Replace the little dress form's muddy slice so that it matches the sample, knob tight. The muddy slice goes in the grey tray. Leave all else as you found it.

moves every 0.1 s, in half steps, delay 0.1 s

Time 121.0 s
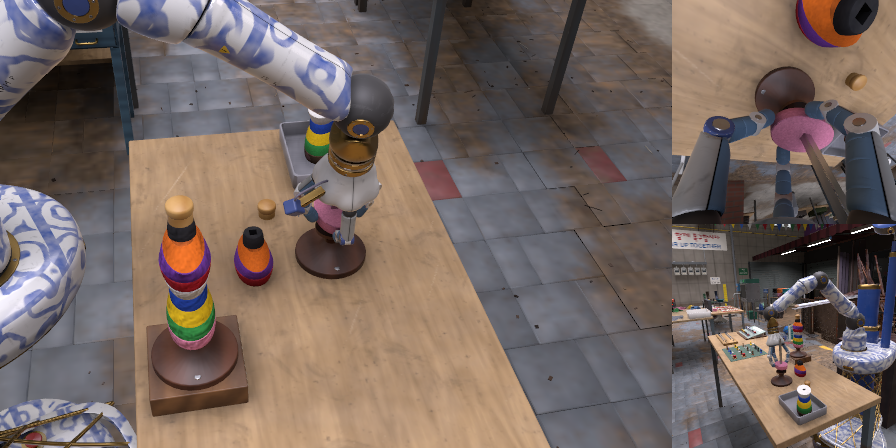C542 R514680451495596526483473595047t500480646i531516647m465519647e446581426

R501512503500504500500t500499500i500501500m499500500
R499502502500502500500t500498500i501501500m498501500
R500500500500498500500t500497500i501502500m498501500
R502500501498496499500t500497500i502502500m498502500
Rt500493500i504504500m495503500
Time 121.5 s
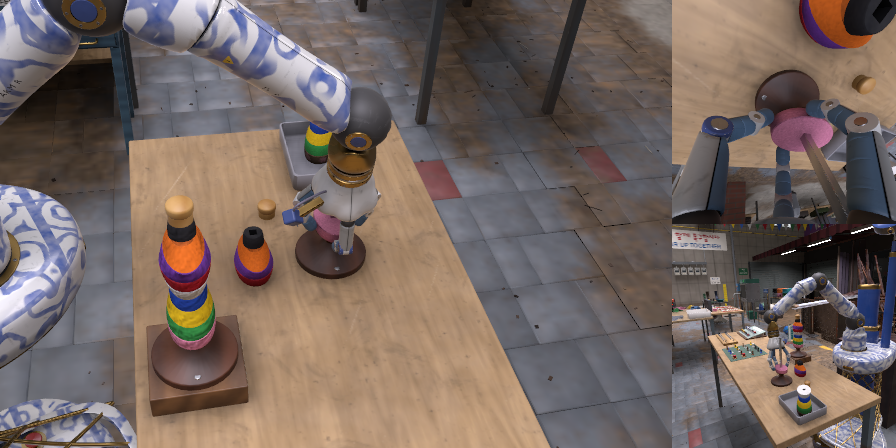C542 R514683451495596526483473595051t500478646i533517647m463520647e447582426

Rt500482501i510507500m491506500
Rt500477501i512509500m488508500
Ri508506500m492506500
Ri502502500m497503500
R499498497i498499500m501500500
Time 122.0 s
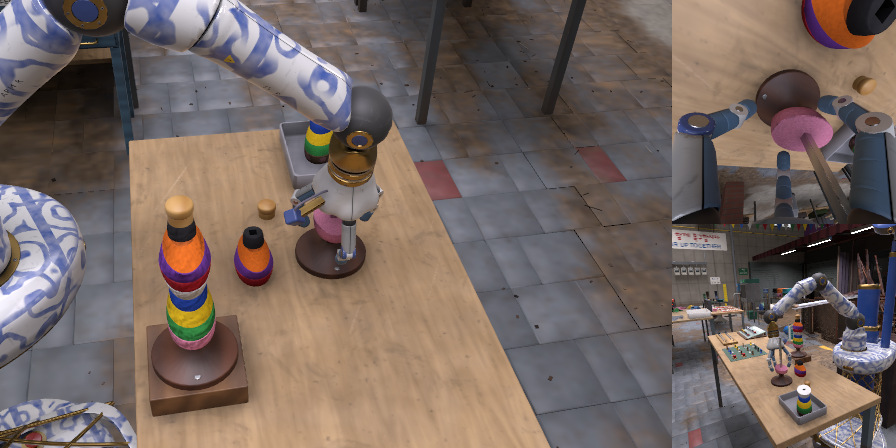C542 R514683451495597526482474595084t500455647i544525647m452527647e447582426

R503488482i497498500m503498500
R507476464m504498500
R511464442m504497500
R512452431m504498500
R510432441502502501500m503498500
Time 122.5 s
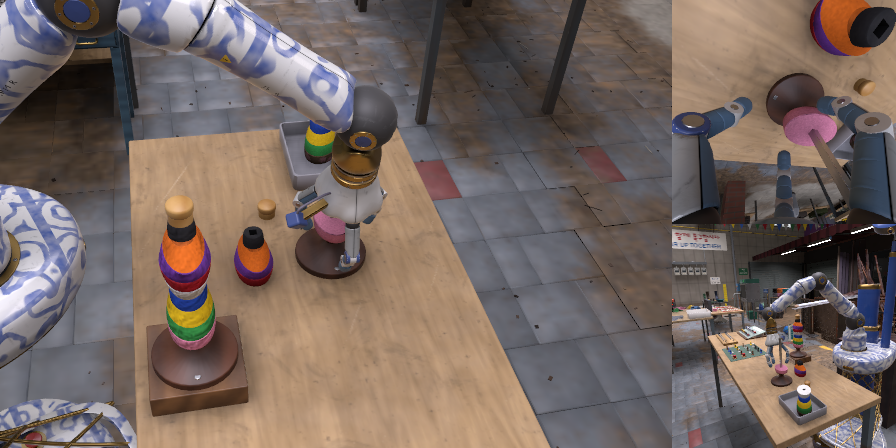C542 R516678442495597526482474595082t500453647i542524647m456526647e445581422

R508412460502506501500
R506396476500508500500
R502390486500510500500
R499386493500510500500
R497388503500510500500
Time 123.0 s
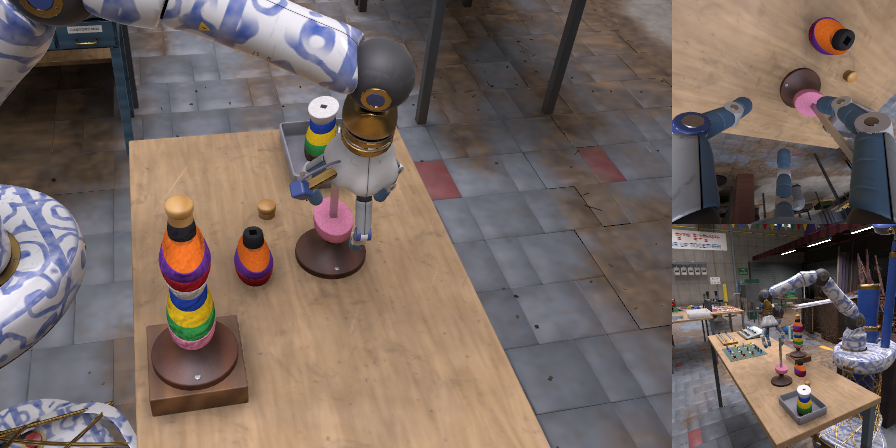C542 R517653434497596527488473596080t500453647i542524647m458524647e438575420

R484402532501512503500
R470424561501514503500
R460460585502514501500
R456494599500514500500
R458518604500512500500
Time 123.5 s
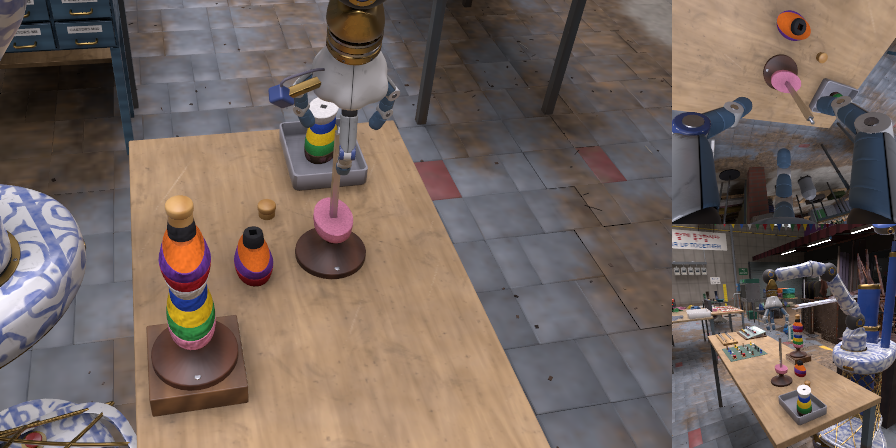C542 R511634445500596527498473596080t500453647i542524647m458524647e430569425

R462526606502510501500
R468528608502510501500
R476528609500512500500
R487530609500512500500
R495530611502510501500
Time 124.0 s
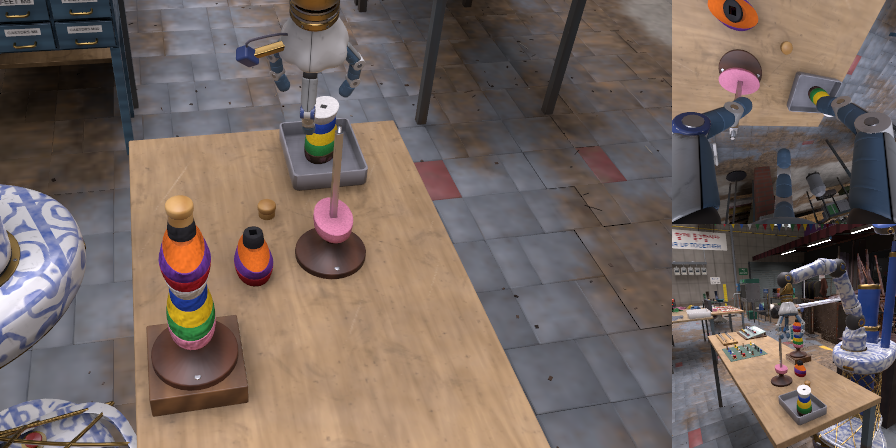C542 R502640473503596527509473596080t500453647i542524647m458524647e424566433

R504530610503510499500
R510532610501510498500
R513538608501512498500
R516548602503512499500
R514562586503512499500
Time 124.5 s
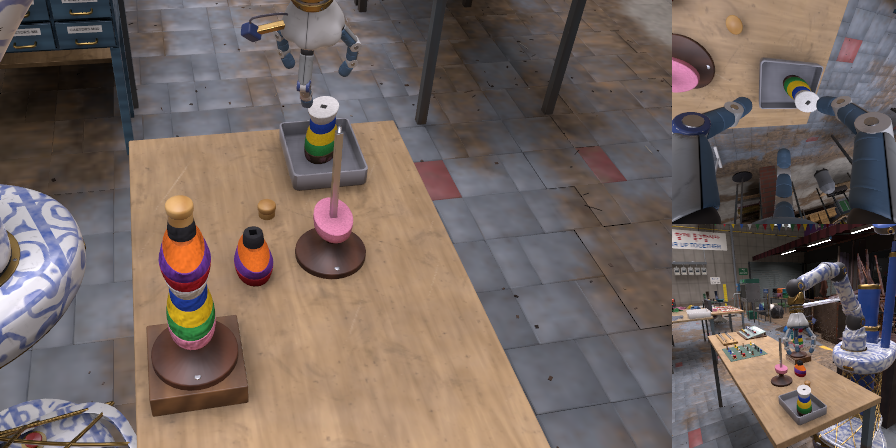C542 R503649501505596527518472594080t500453647i542524647m458524647e431572445

R511574567503512499500
R507570540501510498500
R502556516501506498500
R500530500
R501510498
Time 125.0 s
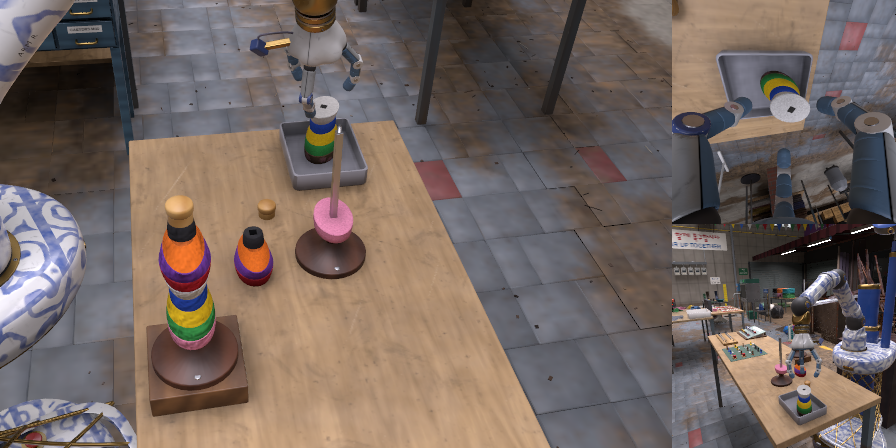C542 R506665517508596527527472592080t500453647i542524647m458524647e438580455

hold
hold
R502518501
R504540502
R504562502
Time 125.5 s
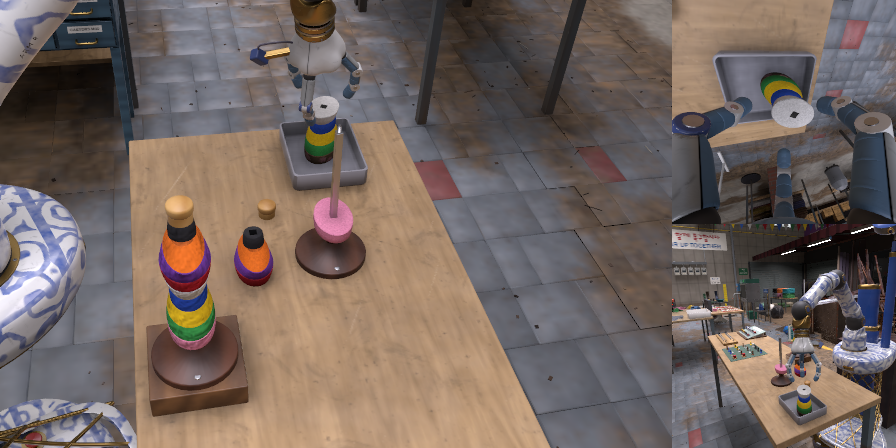C542 R506669517508596528527471592080t500453647i542524647m458524647e438581455

R502572501500502500500
R500576500
R498576499t500503500i498499500m502499500
R498564499t500508500i493496500m507496500
R498546499t500512500i490494500m510494500
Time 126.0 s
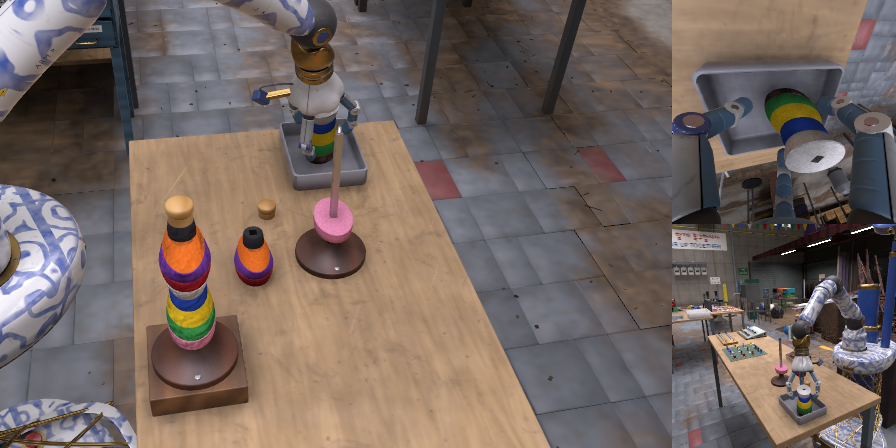C542 R506690517508596528528471592075t500456647i540523647m460523647e444588458

R500524500t500512500i489494500m511494500
Rt500513500i489494500m511494500
Rt500513500i499500500m504498500
Rt500513499i500501499m500501499
Rt500513500i500501499
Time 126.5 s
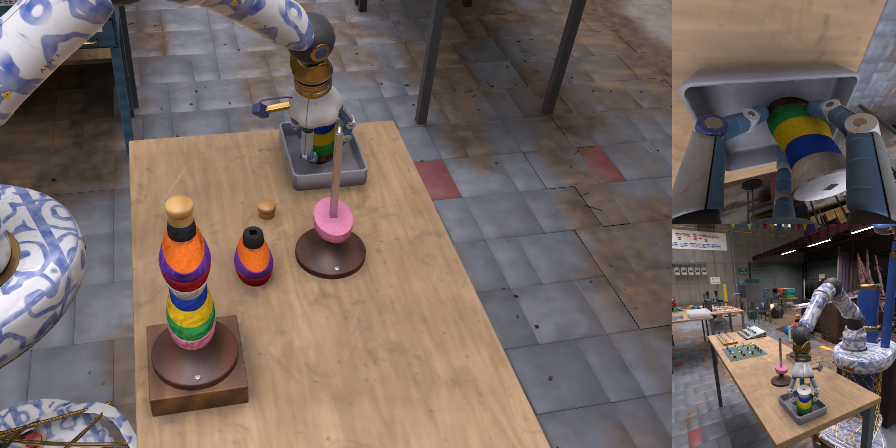C542 R506692517509596528528471592052t500474647i534519648m467518648e445590458

Rt500502499i493497498m506497498
R500500500t500502498i487492497m513492497
Rt500504495i481489494m517490495
Rt500507496i483491495
Ri484494495
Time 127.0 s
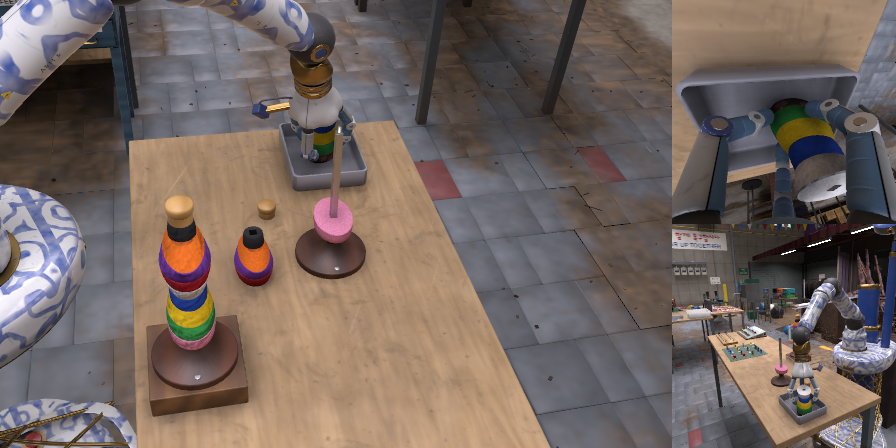C542 R506693517509596528528471592045t500479645i532515646m469515646e445590458

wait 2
R500484500m516495495
R500464500
R500442500500496500500
R501424498500494500500i484495495
R506408492500490500500
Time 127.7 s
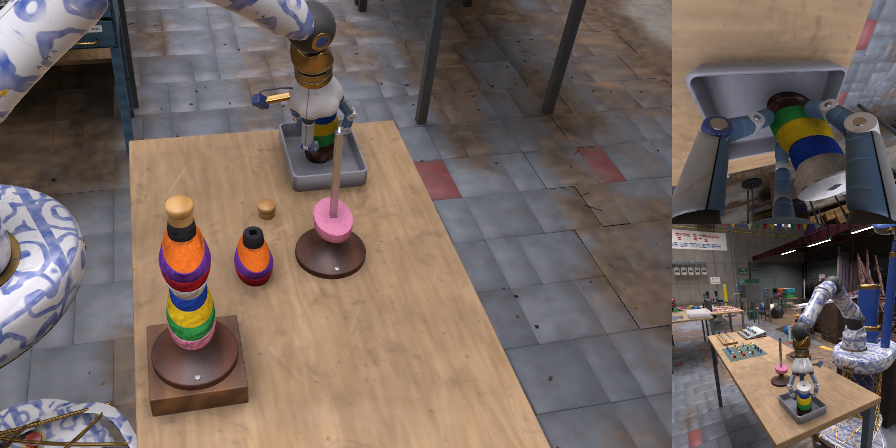C542 R506686517508596528527471592044t500479645i532515646m469515646e444587457

R510400480500488500500
R523406460502486501500
R531418441502484501500
R539428427500484500500
R540436421500484500500
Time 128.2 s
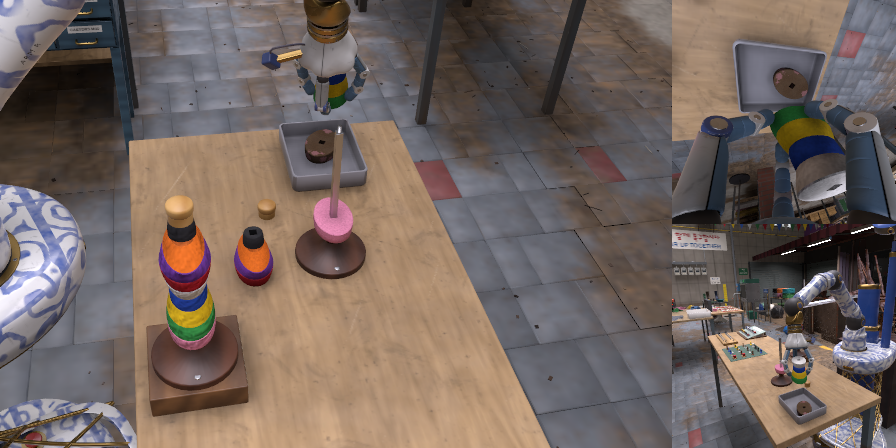C542 R510663509505596529516471594044t500479645i532516646m469515646e441581450

R537440416499484502500
R532442414499484502500
R522442412500482500500
R514442410500482500500
R504440408500484500500
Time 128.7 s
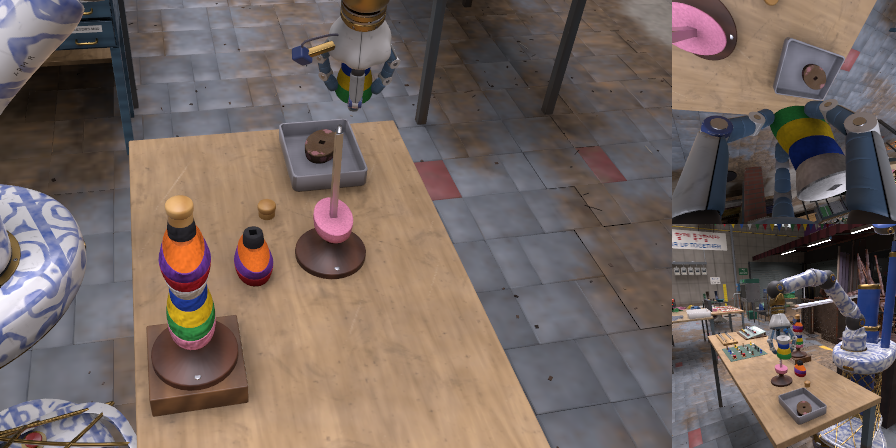C542 R519647487501596529502471596044t500479645i532516646m469515646e443580439

R495442409500484500500
R487444408500484500500t500506498i483496495m517496495
R480450407499484502500
R479472411499482502500
R479496420499482502500
